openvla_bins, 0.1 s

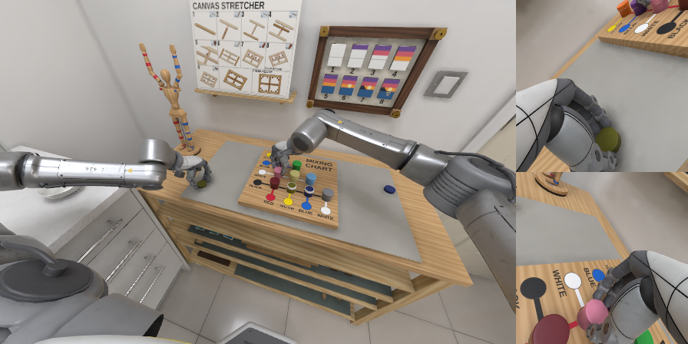R 82 -16 702, -1 73 68, -39 -63 67, 31, tips 14 23 134, 26 71 135, 7 70 135, -11 46 60. L -226 39 708, 0 73 68, -54 57 -61, 33, tips 14 -23 134, 26 -72 136, 6 -72 135, -11 -43 70. Base. Camera 532, 0 -74 -67

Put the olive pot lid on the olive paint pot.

128 128 128 128 128 128 39 128 128 128 128 128 128 128 128 128 128 128 128 128 128 128 128 128 128 41 128 128 128 128 128 128 128 128 128 128 128 128 128 128 128
